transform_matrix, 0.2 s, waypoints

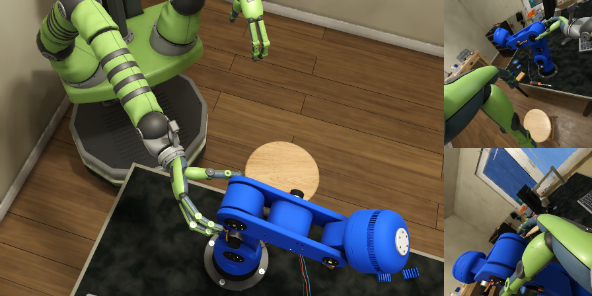R 884 -46 389, 72 68 -14, 69 -73 0, 118, tips 15 -28 141, 23 110 144, 6 110 144. L 518 191 446, 0 0 -100, -100 0 0, 118, tips 15 27 141, 23 -110 144, 6 -110 144. Camera 1250 -287 1389, -43 25 -87, 45 89 4
right matrix: 0.104 0.685 0.721 0.884 0.096 -0.728 0.678 -0.046 0.990 -0.001 -0.142 0.389; gripper: 0.118; thumb: 0.015 -0.028 0.141; index: 0.023 0.110 0.144; middle: 0.006 0.110 0.144
left matrix: 0.000 -1.000 -0.002 0.518 -1.000 0.000 0.000 0.191 0.000 0.002 -1.000 0.446; gripper: 0.118; thumb: 0.015 0.027 0.141; index: 0.023 -0.110 0.144; middle: 0.006 -0.110 0.144

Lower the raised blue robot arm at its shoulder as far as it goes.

right gripper: 0.115; thumb: 0.015 -0.024 0.143; index: 0.023 0.105 0.144; middle: 0.006 0.105 0.144
left matrix: 0.000 -1.000 -0.001 0.518 -1.000 0.000 0.000 0.191 0.000 0.001 -1.000 0.446
